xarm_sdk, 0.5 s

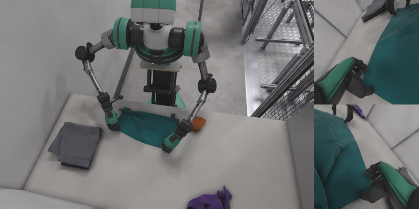R 458 -223 860, 0 1 -100, 87 49 1, 49, tips 15 15 124, 21 78 125, 4 79 125, -13 79 122, -28 81 109. L 536 150 861, -1 1 -100, -69 73 2, 48, tips 15 -15 125, 21 -78 125, 4 -79 125, -13 -79 122, -27 -80 109. Base. Camera 855 219 1950, -47 -16 -87, -20 98 -8
right.set_servo_cartesian([457.8, -222.7, 860.2, 179.7, -0.4, 119.1])
right.set_gripper_position(430)
right.move_thumb(15.0, 14.8, 124.4)
right.move_index(20.8, 78.1, 125.5)
right.move_middle(4.1, 78.6, 125.1)
right.move_ring(-12.8, 78.9, 121.8)
right.move_little(-27.9, 80.8, 109.3)
left.set_servo_cartesian([536.2, 150.3, 860.8, 179.1, -0.3, -136.6])
left.set_gripper_position(428)
left.move_thumb(15.0, -15.0, 124.6)
left.move_index(20.9, -78.1, 125.5)
left.move_middle(4.0, -78.7, 125.0)
left.move_ring(-12.9, -78.6, 121.7)
left.move_little(-27.2, -80.4, 109.5)
base.move(0.0, 0.0, 0.0)

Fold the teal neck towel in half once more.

right.set_servo_cartesian([457.2, -222.3, 854.3, 179.7, -0.4, 119.1])
right.move_thumb(14.9, 14.9, 124.4)
right.move_middle(3.6, 78.2, 125.1)
right.move_little(-27.8, 81.0, 109.3)
left.set_servo_cartesian([535.5, 150.4, 855.1, 179.1, -0.3, -136.6])
left.set_gripper_position(426)
left.move_thumb(15.2, -14.8, 124.0)
left.move_index(21.2, -78.3, 124.9)
left.move_ring(-12.9, -78.7, 121.7)
left.move_little(-27.6, -80.0, 109.8)
